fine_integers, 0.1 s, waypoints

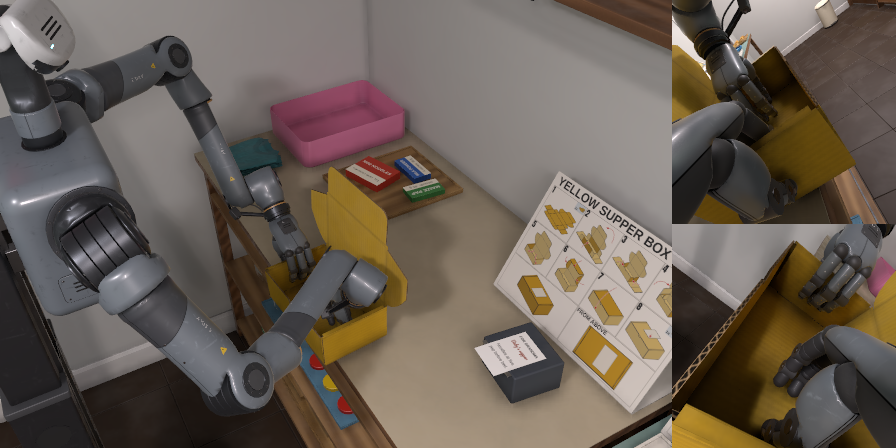R 488 -85 20, 0 -2 -100, 3 100 -2, 34, tips 17 22 123, 26 72 125, 6 72 125, -15 73 121. L 462 104 37, -1 -16 -99, -10 98 -16, 4, tips 16 -39 121, 25 -58 123, 6 -60 122, -14 -61 120. Base. Camera 38 -1065 1123, 34 72 -61, 88 -46 -6
48774,-8512,1980,-510,-31403,325,3383,1685,2161,12341,2579,7192,12504,560,7197,12485,-1489,7258,12051,46206,10364,3721,1560,-31087,2511,372,1550,-3855,12065,2451,-5780,12314,560,-5973,12208,-1384,-6086,11979,0,0,0

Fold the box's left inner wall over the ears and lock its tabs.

48647,-8726,678,-583,-31334,527,3786,1692,2261,12310,2679,8080,12654,560,7352,12468,-1528,7294,12049,46096,9938,2267,1178,-30466,3695,38,2048,-6148,11077,2361,-4561,11830,560,-5690,12155,-1390,-5861,11912,-7,6,3
